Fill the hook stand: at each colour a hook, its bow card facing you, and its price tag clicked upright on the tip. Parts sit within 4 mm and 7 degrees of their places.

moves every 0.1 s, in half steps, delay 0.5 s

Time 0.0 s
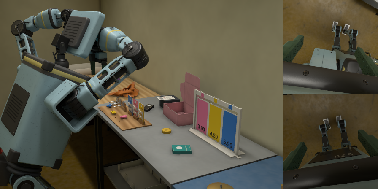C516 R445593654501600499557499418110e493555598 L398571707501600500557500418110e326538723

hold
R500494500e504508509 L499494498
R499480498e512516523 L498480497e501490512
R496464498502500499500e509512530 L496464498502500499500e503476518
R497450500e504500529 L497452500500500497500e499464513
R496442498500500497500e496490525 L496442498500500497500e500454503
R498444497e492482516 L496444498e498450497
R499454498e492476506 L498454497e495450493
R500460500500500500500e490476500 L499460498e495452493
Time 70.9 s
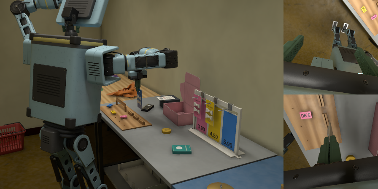C516 R497633730502600501591497542000e538571663 L386546770501600501583500445110e313512758

R566488416
R564492415
R566498414
R567500415498500501500
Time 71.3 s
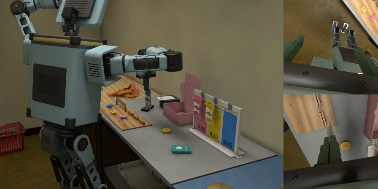C516 R511628711502600501591498542000e538571638 L386546770501600501584500445110e313512758

R568504417
R568506417
R567506418e458516434
R567506418
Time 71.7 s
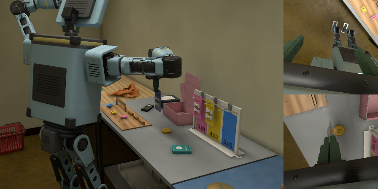C516 R524626693502600500591498542000e532574615 L386546770501600501583500445110e313512758

R568504417
R570504416497500500500
R568500417
R568498420e475508476
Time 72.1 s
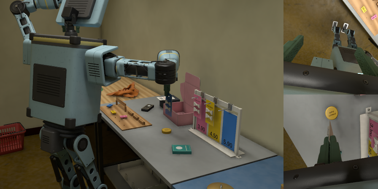C516 R539627675501600499591499542000e523576599 L386546770501600501583500445110e313512758

R568496420e484506484
R568494420e491504491
R571490417500500500500e493502493
R570494418
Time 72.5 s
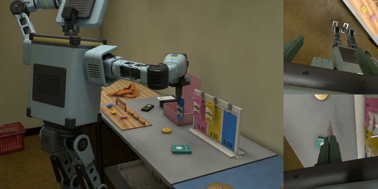C516 R553628657501600499591499542000e515578590 L386546770501600501583500445110e313512758

R569488424
R566482428
R555486439
R542490455
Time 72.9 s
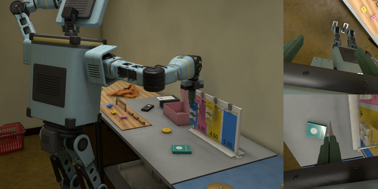C516 R568626639501600499591499542000e512579587 L386545770501600501583500445110e313512758

R524494478
hold
R500498500
hold
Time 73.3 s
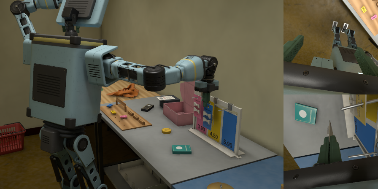C516 R582624622501600498591500542000e514578589 L386546770501600501583500445110e313512758

R500504500
R504518502
R506530505502500499500
R513524508
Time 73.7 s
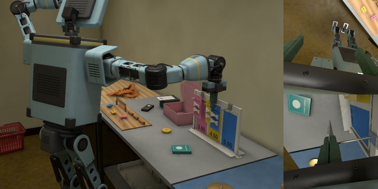C516 R586623618501600498591500542000e515577590 L386546770501600501583500445110e313512758

R519512509502500499500
R521504512
R521502512
R527500513
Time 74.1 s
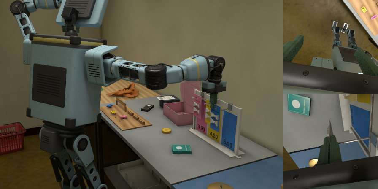C516 R587625618501600498591500542000e515577590 L386546770501600501583500445110e313512758

R532502514
R534502517
R532502517
R520500510
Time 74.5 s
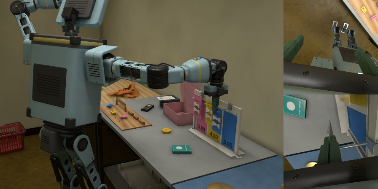C516 R591628620502600499591499542000e519577594 L386546770501600501583500445110e313512758

hold
hold
hold
R500500500500500500518
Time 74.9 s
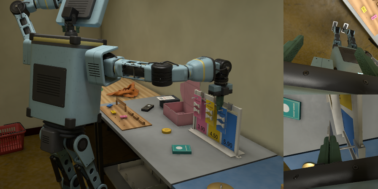C516 R597628623502600499591499542000e524576601 L386546770501600501583500445110e313512758

hold
hold
hold
hold
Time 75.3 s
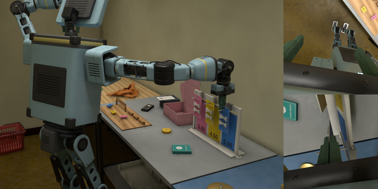C516 R599628624502600499591499542000e525576602 L386546770501600501583500445110e313512758

hold
R500468500
R491440504500498500500
R460446523500488500500
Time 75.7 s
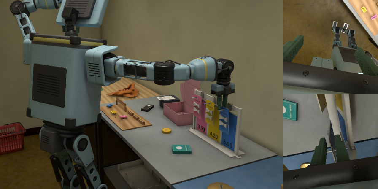C516 R599628624502600499591499542018e525576602 L386546770501600501583500445110e313512758

R427472542500476500524e470514458
R409492555498472501500
R405500560498470501500
R403504560500470503500
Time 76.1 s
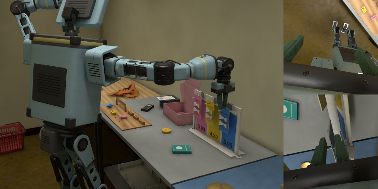C516 R599622624502600499591498542018e525575601 L386546770501600501583500445110e313512758

R403502560501470502500
R404504561500468503500e484510484
R407506566500468503500e493508493
R411512571500468503500e503504505
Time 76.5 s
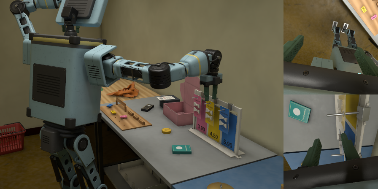C516 R581618635503600498581499559042e518578593 L386546770501600501584500445110e313512758

R416516575500470503500
R422524580500470503500
R427528584501470502500
R430530584501470502500
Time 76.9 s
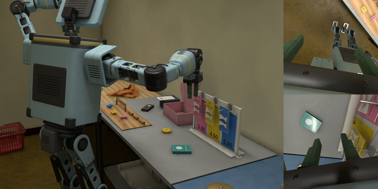C516 R561619648503600499565499576042e515579589 L386546770500600501584500445110e314512758

R431530586501470502500
R431530586500468503500
R433530585498470501500
R431530586500470500500
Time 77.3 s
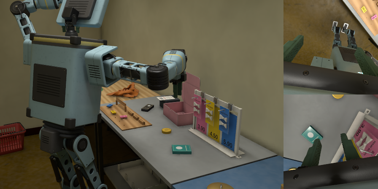C516 R544623665502600499547500588042e519578594 L386546770501600501584500445110e313512758

R431530586501470502500e542488593
R433530585501470502500e538486601
R433528585501470502500
R432532583498470501500
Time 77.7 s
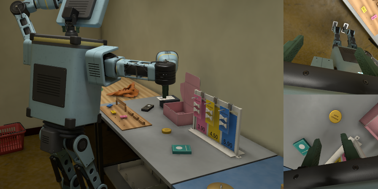C516 R530630684502600498525501597042e529576608 L386546770501600501583500445110e313512758

R432526588502470499500
R431528586501470502500
R430530584501470502500
R432530583501470502500e486508618
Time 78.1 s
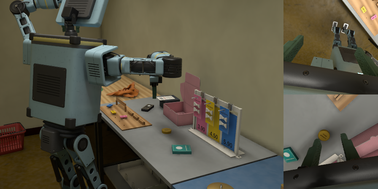C516 R515636702501600499503501600042e537574630 L386546770500600501584500445110e314512758

R430528584501470502500e477508615
R431528586500470500500e468512614
R432530583500470500500e461518607
R432530583501470502500e454520601
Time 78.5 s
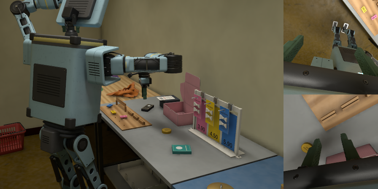C516 R500642721501600499481501598042e539575657 L386546770501600501583500445110e313512758

R433528585501470502500e448518596
R431528586501470502500
R430528584501470502500
R430528584503470500500
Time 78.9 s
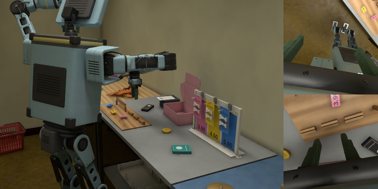C516 R486649739501600499459502591042e532578682 L386546770500600501584500445110e313512758

R432530583502470499500
R434528584500470500500
R433528582501470502500e410518564
R433528582501470502500
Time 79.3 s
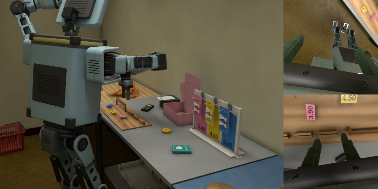C516 R471655757500600499439501580042e520583702 L386546770501600501583500445110e313512758

R437528580501472502500
R447524567500478500500
R460518551502482499500
R480508527
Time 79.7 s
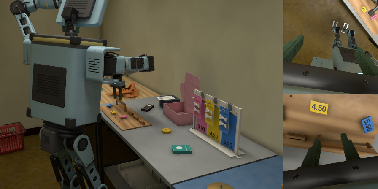C516 R456661775500600499423501564042e502588717 L386546770501600501584500445110e313512758

hold
R504500502
hold
hold
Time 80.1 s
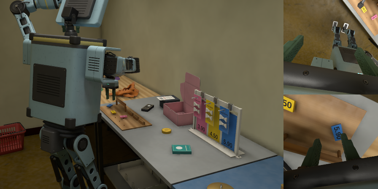C516 R445666790500600499413501549042e481592726 L386546770501600501583500445110e313512758

R501522502501498502500
R501542502
R501550502
R500544503
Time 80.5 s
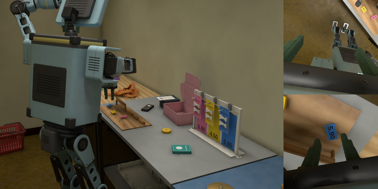C516 R444667791501600500413501549042e480593726 L386546770501600501583500445110e313512758

R501540502
R500534500
R500522500
hold
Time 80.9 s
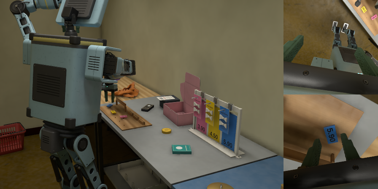C516 R444674792500600500412500548042e478597726 L386546770501600501583500445110e313512758

hold
hold
R500500500500500500460
R500500500500500500460
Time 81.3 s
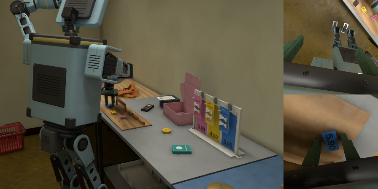C516 R444681792500600500412500548042e475601726 L386546770501600501583500445110e313512758

R500500500500500500464
hold
hold
hold
R500474500e511478505
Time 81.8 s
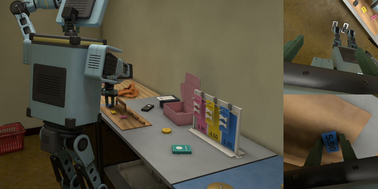C516 R444681792500600500412500548025e475601726 L386546770501600501583500445110e313512758

R500450500
R500444500
R499456498
R500472500
hold
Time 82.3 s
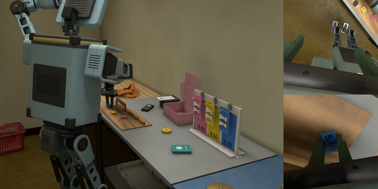C516 R444679792500600500412500548024e475600726 L386546770501600501583500445110e313512758

hold
hold
B497502495
B491508482
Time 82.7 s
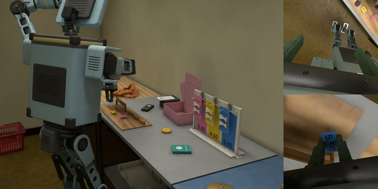C516 R444669792500600500412500548024e479594726 L386546770501600501583500445110e313512758

B482516465
B474524450
B469529441
B468530438
B472526444
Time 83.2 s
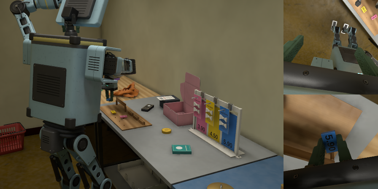C516 R445669791500600500413500549024e478594724 L387546770500600501583500444110e313512759

B478520456
B487512474
hold
hold
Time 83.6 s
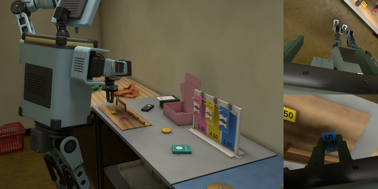C516 R445669780500600500421500561024e468594707 L385546768501600501573500432110e311512769

hold
hold
hold
hold
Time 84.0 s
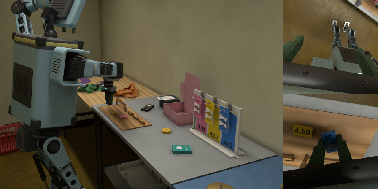C516 R445669772500600500429500570024e461594699 L383546767501600501565500424110e310512775

hold
hold
hold
hold
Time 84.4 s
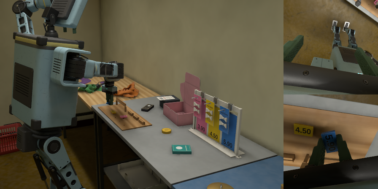C516 R446669772500600500428500570024e462594700 L385546767501600501566500424110e311512775

R521494478503508493500
R545490453506516488500
R564484435510524483500
R571482424510528480500
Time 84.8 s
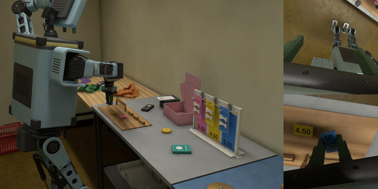C516 R446669772500600500428500570024e462594700 L384546767501600501566500424110e311512775

R573482420512528479500e575466429
R571482420513528481500e566466428
R572480422514528482500e559470424
R573480420514528482500
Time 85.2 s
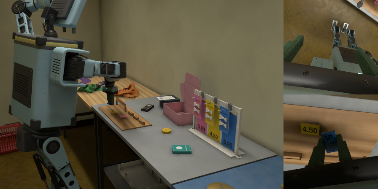C516 R452668765506600503434501575024e473591692 L384546767501600500566500424110e311512775

R573480420517526483500
R573482420517526483500
R573480420519526482500
R573480420520526483500
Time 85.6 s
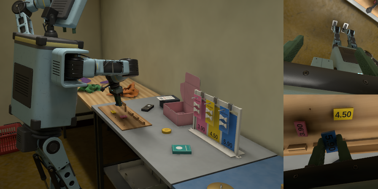C516 R467664748522597510452502588024e488584675 L384546767501600500566500424110e311512775

R573478420521526485500
R572478419523526484500e518492401
R571480420523524484500e512494400
R572480419524524485500e505498393
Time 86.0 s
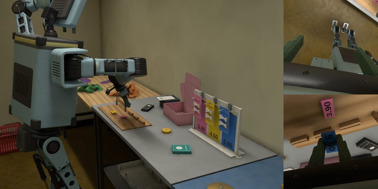C516 R483659731537592517470495595024e497581656 L384546767501600500566500424110e311512775

R573480420524522485500
R572476422527522486500
R571478420527522486500
R571478420527520486500
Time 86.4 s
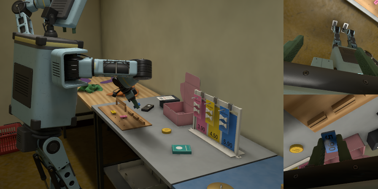C516 R498655714551583523487481597024e501580635 L384546767501600501566500424110e311512775

R571478420528518487500
R572478419531518488500
R572478419531518488500
R571476420531516488500
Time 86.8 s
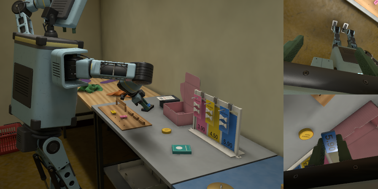C516 R513650696563572528500463593024e499581611 L384546767501600501566500424110e311512775

R570476418531516488500
R570476418532514487500
R570476418533512488500
R568476420533512488500
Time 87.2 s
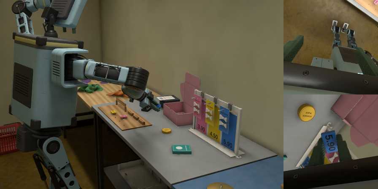C516 R528645679574559533508444582024e490581589 L384546767501600501566500424110e311512775

R570476418533512488500
R569476421533510488500
R568474420536508489500
R566474421536508489500
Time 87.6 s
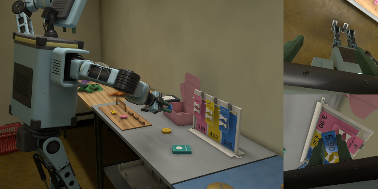C516 R543640661582544536511426566024e480580575 L384546767501600501566500424110e311512775

R566474421535506490500e489506491 Le500500500
R568474420536504489500
R565474422537504490500
R560478425534502493500
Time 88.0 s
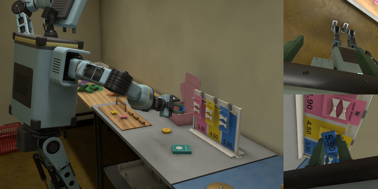C516 R558635644588528538508411545024e474578569 L384546767501600501566500424110e311512775

R550480440529500492500
R539486455523500494500
R521492478
R507496493504500499500
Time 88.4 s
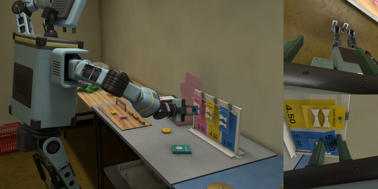C516 R572630626591511540503402520024e473579568 L384546767501600501566500424110e311512775

R500498500
hold
hold
hold
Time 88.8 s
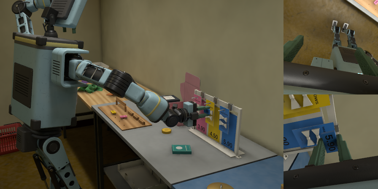C516 R582626614592499540498400501024e476579570 L384546767501600501566500424110e311512775

hold
R498500501
hold
hold
hold
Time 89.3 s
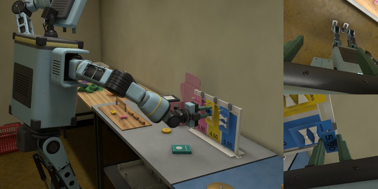C516 R582626614592498540498400501024e476579571 L384546767501600501566500424110e311512775

R518504494501502502500
R532506490
R534506496501502502500
R530504503
R524500510
R521500509
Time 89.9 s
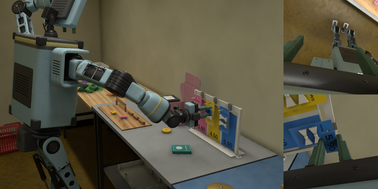C516 R583626614592498540498400500024e477580571 L384546767501600501566500424110e311512775

R519500509
R516500506
R510500503
hold
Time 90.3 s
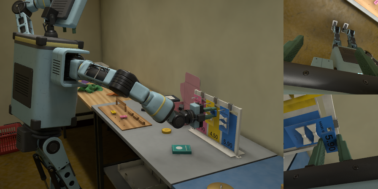C516 R590627613592499539499400500024e481581576 L384546767501600501566500424110e311512775

hold
hold
hold
hold
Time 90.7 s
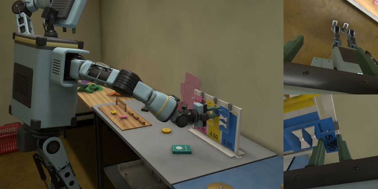C516 R593627615592499538499400500024e483582579 L384546767501600501566500424110e311512775

hold
R502502499
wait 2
R512500503
R523500508
R530500511
R535500514
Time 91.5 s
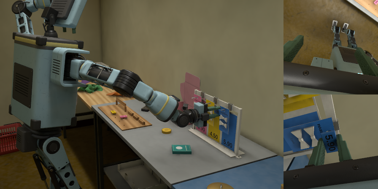C516 R593627615592499539499400500024e483582579 L384546767501600501566500424110e311512775

R535500514501502502500
R528502512
R512502506
R496502498
